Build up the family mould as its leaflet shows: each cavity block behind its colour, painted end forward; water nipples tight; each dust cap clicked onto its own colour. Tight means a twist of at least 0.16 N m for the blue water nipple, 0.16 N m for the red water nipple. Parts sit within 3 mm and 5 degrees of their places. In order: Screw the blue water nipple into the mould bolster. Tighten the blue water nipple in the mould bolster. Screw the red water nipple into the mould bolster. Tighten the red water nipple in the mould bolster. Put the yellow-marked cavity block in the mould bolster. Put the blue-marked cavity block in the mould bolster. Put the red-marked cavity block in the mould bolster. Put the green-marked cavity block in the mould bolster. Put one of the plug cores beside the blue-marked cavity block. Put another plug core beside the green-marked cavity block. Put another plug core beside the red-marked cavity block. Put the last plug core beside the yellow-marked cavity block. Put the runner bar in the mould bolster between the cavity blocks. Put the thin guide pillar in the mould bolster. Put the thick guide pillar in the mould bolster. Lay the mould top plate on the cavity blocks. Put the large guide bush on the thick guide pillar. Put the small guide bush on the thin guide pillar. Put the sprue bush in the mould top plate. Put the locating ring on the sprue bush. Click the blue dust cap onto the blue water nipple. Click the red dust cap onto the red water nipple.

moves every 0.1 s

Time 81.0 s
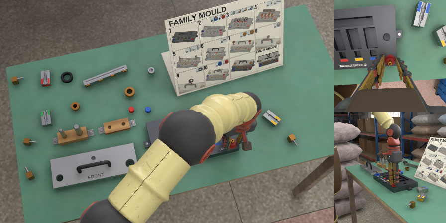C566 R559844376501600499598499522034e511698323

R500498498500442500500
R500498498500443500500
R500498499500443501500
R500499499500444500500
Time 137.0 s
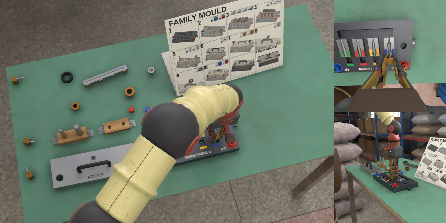C566 R545840380500600499597500524017e503692324

R499489498
hold
hold
hold
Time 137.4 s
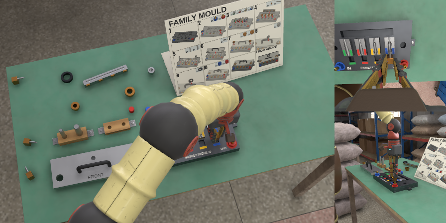C566 R545838380500600499597500524017e502691323

hold
hold
R500503498
R500509498
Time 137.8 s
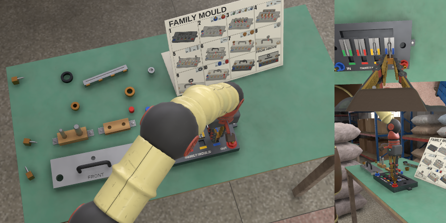C566 R545838380500600499597500524017e503691324

R500512498500501500500
R500510499
hold
R500510498
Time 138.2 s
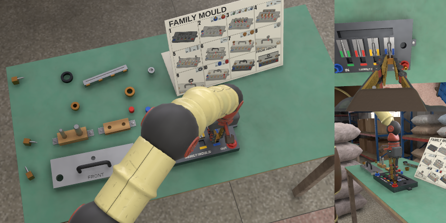C566 R545840380500600499597500524017e503693325

hold
hold
R499504498
R499498498
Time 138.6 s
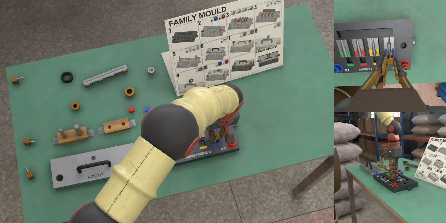C566 R545840380500600499597500523017e503693325

R499493498
R499488498
R499489497
hold
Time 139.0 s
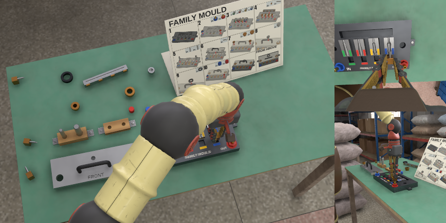C566 R545838380500600499597500524017e502691323

hold
hold
hold
hold
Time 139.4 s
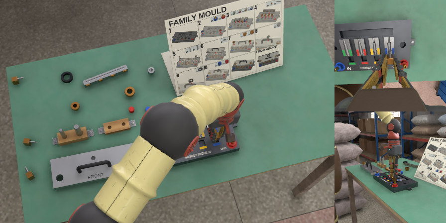C566 R545838379500600499597500524017e502691323

R499500498499501499500
R499503498497501499500
R500506499
R500506499
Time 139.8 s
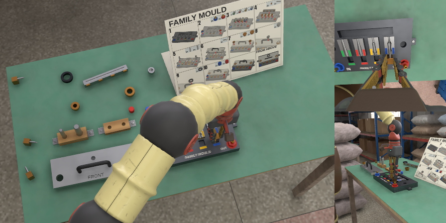C566 R545840380501600496597500523017e502693325

R500507498
R499508498
R499509498
hold
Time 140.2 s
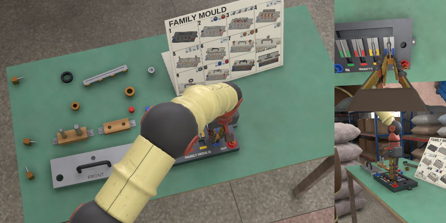C566 R545840379501600497597500523017e503694326

hold
R499502498
R499495498
R499489498
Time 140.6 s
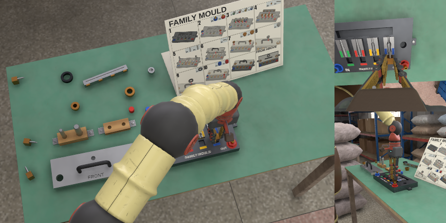C566 R545840380501600496597500523017e503693325

R499485497
R499488497
hold
hold
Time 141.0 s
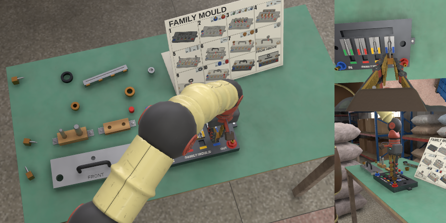C566 R545836379501600496597500523017e502691324

hold
R500498499
hold
R500500498498500499500
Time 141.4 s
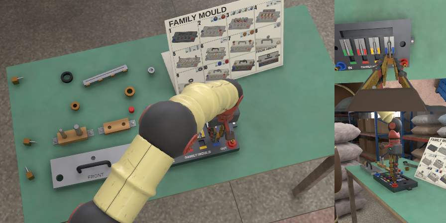C566 R545837379501600496597500523017e502691324

R500503499497501499500
R500504499497501499500
R500504499497500500500
hold
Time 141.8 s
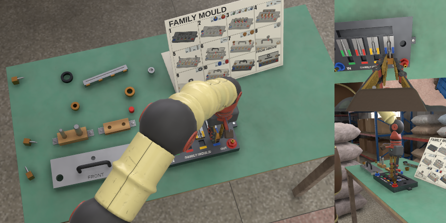C566 R545839379502600491598500522017e502693326

R499499499
hold
hold
R499499498
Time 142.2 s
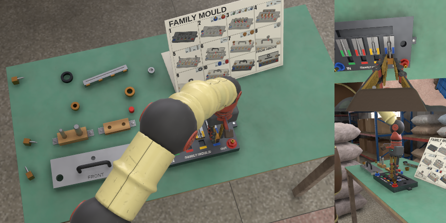C566 R545839379502600491598500522017e502694327

R499500498
hold
hold
hold
R500499499
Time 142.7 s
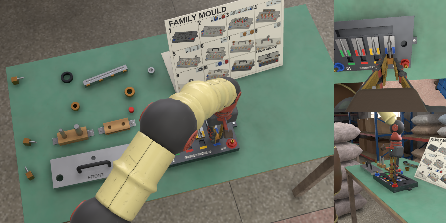C566 R545840379501600491598501522017e502694327

R500501499
R500502499
R500502499
hold
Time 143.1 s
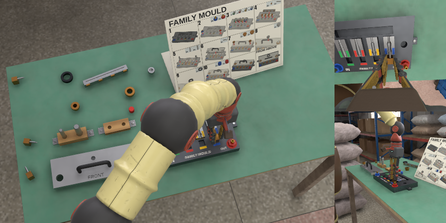C566 R545841379501600491598501522017e502695327

hold
hold
R500501498
R500504498
hold
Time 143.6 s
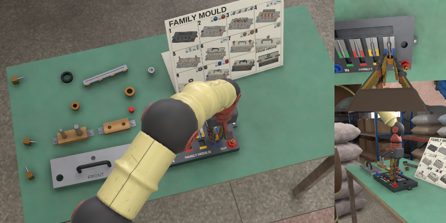C566 R545842379501600491597501522017e503696328

hold
hold
R500499499500500499512
hold
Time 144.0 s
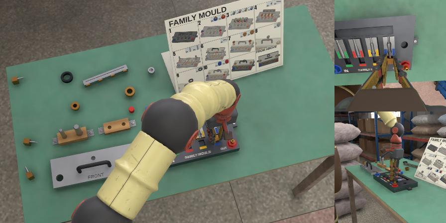C566 R545843379502600492597500522017e503696328

R500499499500500500500
hold
R499499498
hold
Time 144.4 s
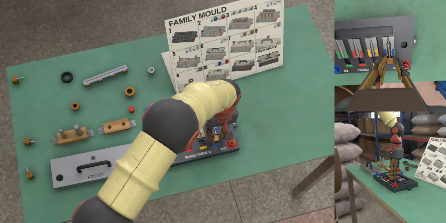C566 R545843379501600492598500522028e503696328

hold
hold
hold
R499488498500500500511
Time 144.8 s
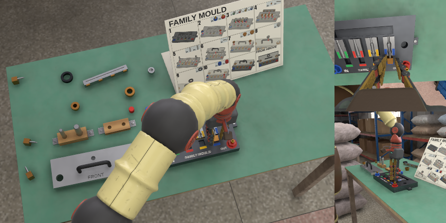C566 R545843379501600491598501522028e503696328

R495476497
R479468496501498500500
R461469491501497500500
R448477488500497500500
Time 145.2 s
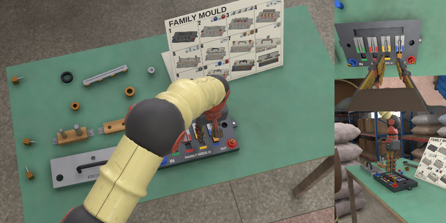C566 R534831377502600493597500525036e495685323

R442488487500496500500
R439496487500496501500
R439498487501496501500
R439499486501496501500
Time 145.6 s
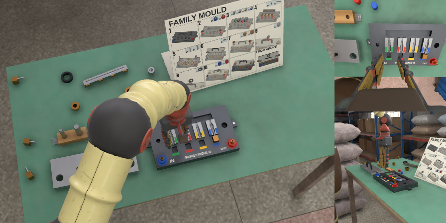C566 R507829372503600494595499531040e481677319

R439499485501496502500
R439499486501496502500
R439499486501496501500
R438499486500496501500
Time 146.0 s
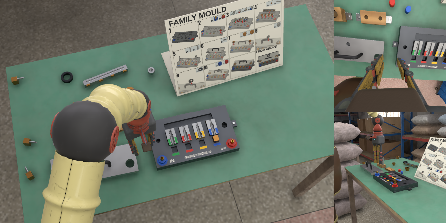C566 R481829367503600496593499536040e467672315

R438499486500496502500
R438499486501496502500
R439498487501496502500
R439498486501495502500
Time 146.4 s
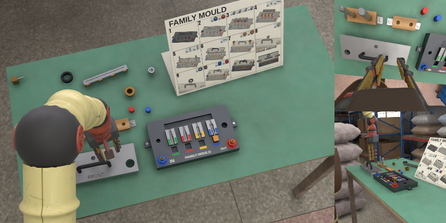C566 R457829362503600497591499541040e454669312

R438499486501495502500
R438500486501496502500
R438499487500496502500
R438499487500496502500
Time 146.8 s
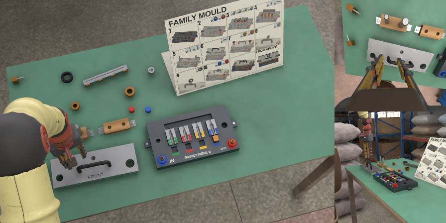C566 R431829357503600498588499547040e440668309

R438499487501496502500
R439500487501496502500
R440502487500496502500
R443510488500496503500
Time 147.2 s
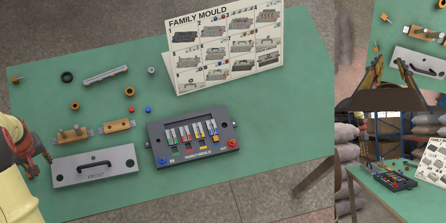C566 R401830351502600500585498553040e426669306

R450517490500496503500
R468521493
R485519497
R496512499
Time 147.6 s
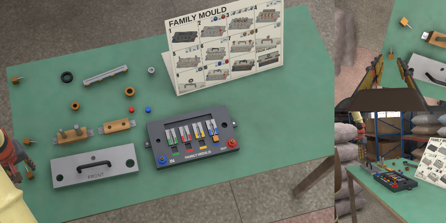C566 R389838349501600500583499555040e416676309

hold
hold
hold
hold
hold
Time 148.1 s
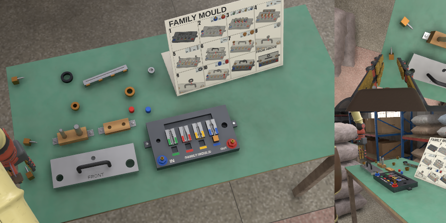C566 R389839349500600500583500555040e416677309

R501499501
R502499502
hold
R502499500
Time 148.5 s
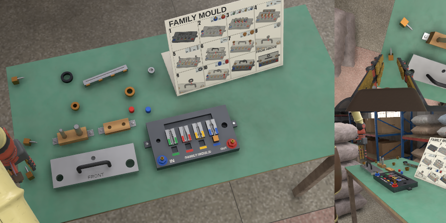C566 R389839349500600500583500555040e416677310

hold
hold
R502507500501501500500
R503515500501503500500
R503518500
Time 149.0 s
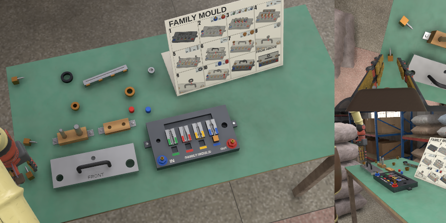C566 R390843349500600500585500553040e414679312

R502515501500501500500
R502508499
R501501499
hold
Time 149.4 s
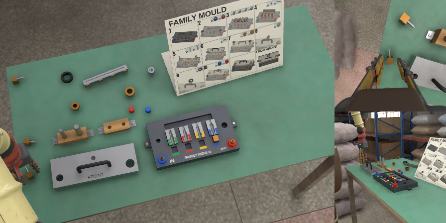C566 R390848350500600500585500553040e413682314

R501499499500500500469
R501499500
hold
hold
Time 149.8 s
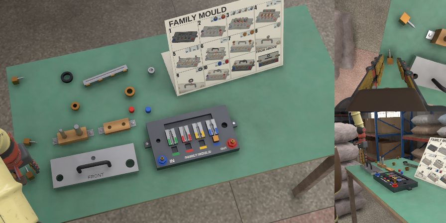C566 R390848350501600500585500553038e413683314

hold
hold
hold
hold
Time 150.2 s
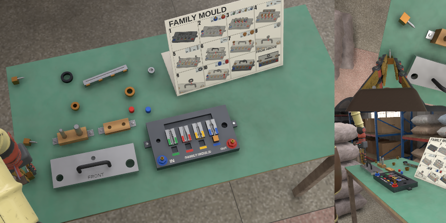C566 R390848350500600500585500553017e413683314

hold
hold
hold
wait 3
R502498499
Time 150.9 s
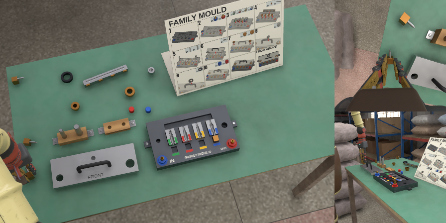C566 R390848350501600500585499553017e413683314

hold
hold
hold
R501487500
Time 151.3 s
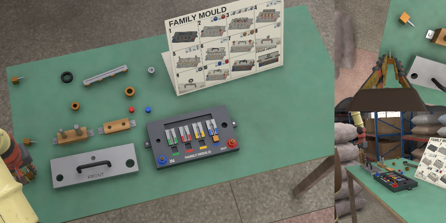C566 R390847349501600500585500553017e413682314

R503474500
R511459501
R522451503500502500500
R536454507500503500500
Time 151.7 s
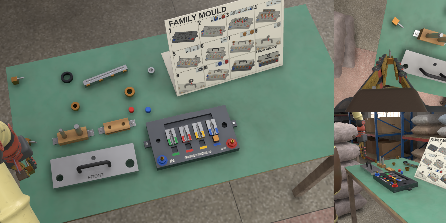C566 R396830350500600501586500551017e421671306

R549465509499503500500
R557478511499504499500
R561487512500505499500
R563494511500505499500
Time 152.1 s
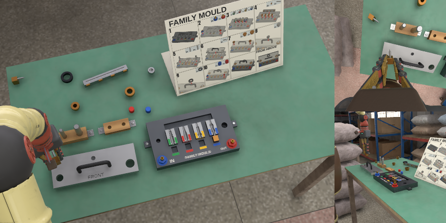C566 R420822355499600500589501546017e436664301

R563497511500504499500
R563499511500504498500
R563499511500505498500
R563499511500505498500
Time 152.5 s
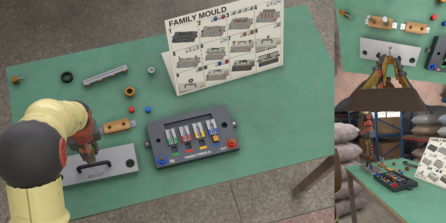C566 R447822359498600500592502540017e449664303

R563499511500504498500
R563499511500504498500
R563498511501505498500
R562499510500505498500
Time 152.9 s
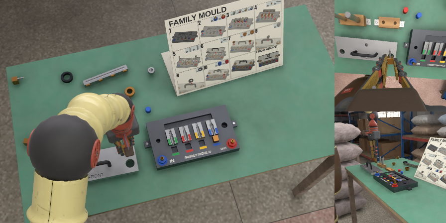C566 R474821364499600500594501534017e461665306

R562501510500504498500
R562504511500504499500
R560509511500505499500
R554519509500504498500
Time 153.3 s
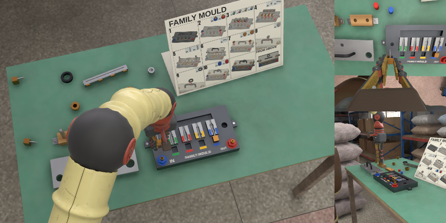C566 R500825369499600499596502528017e475670311

R545528507501503498500
R528528503
R512522500
R503512499
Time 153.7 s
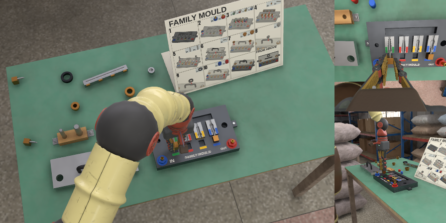C566 R511836371500600499597500526017e484679318

hold
R500499499500501500500
hold
hold
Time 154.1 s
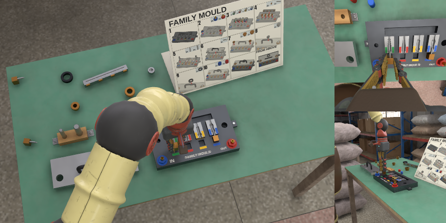C566 R511837371500600499597500525017e484680319

hold
hold
R499497498
hold
R499498498
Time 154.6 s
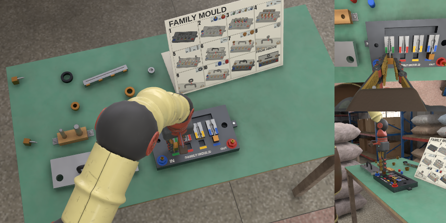C566 R510836370500600499597500525017e484680319

hold
hold
hold
R499503499
R498508499500501499500
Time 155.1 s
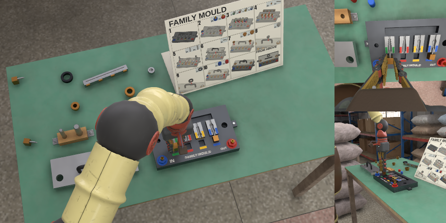C566 R510838370500600499597500525017e484680319

R499509499
R500506500
R500506499
R500507498
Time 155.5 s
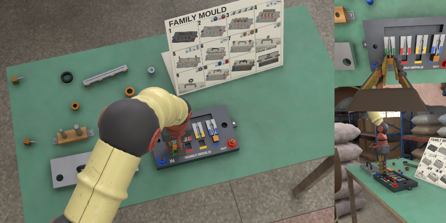C566 R510842370501600499597500524017e485683322

R500504498
R500500499
hold
hold
R499498499500500500512
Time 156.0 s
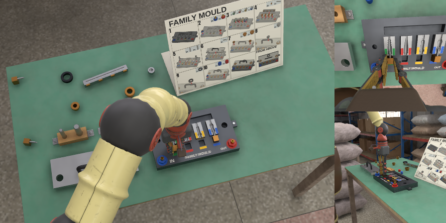C566 R510843370501600499597499524017e485684322

hold
hold
hold
hold
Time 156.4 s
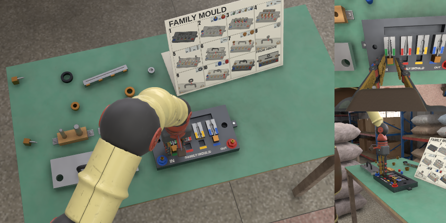C566 R510843371501600499597500524029e485684322

R500499498
hold
hold
R499487499500500500511
R496474499500502500500
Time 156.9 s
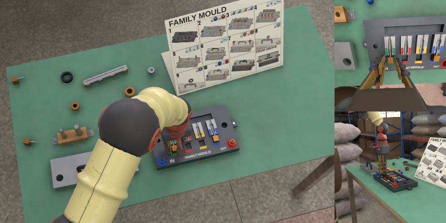C566 R510842370500600499597500524029e485683322

R485462500501507500500
R470460500500513500500
R457468501500518500500
R448480502499522500500
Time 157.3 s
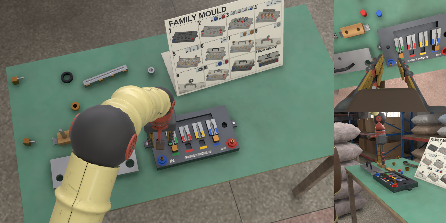C566 R495826371501600500600499503040e475673314

R445490502499524501500
R444495503500525501500
R444498501500525501500
R444498502501525501500
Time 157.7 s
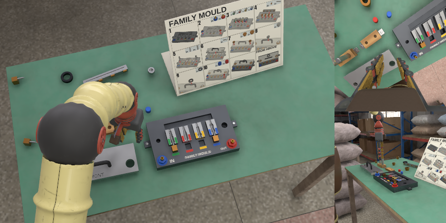C566 R472824373502600499594498466040e462670313

R443498501501525502500
R443499501500524502500
R443499502500524501500
R443500502500525501500
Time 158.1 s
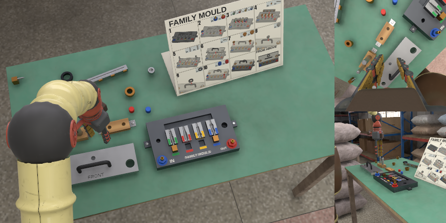C566 R447824375501600500576499435040e451669314

R443500502500525501500
R443499502500525502500
R443498502501525502500
R443499501501525501500
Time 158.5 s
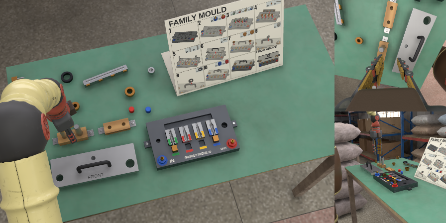C566 R423824376501600500547499412040e439671315

R443500501500525501500
R443501503500525501500
R444504503500524501500
R446510502501524501500
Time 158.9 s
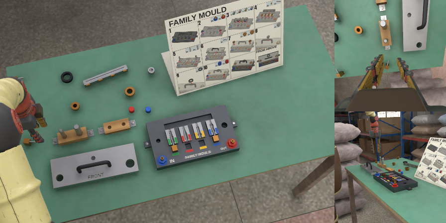C566 R402825378501600500517499401040e426674317

R451519502501522501500
R458528501500518502500
R474529500500511502500
R489524500501505501500
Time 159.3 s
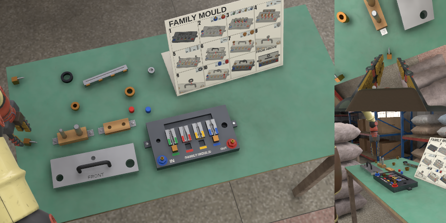C566 R383837378501600500490500400040e415683322

R498513500501502501500
hold
hold
hold
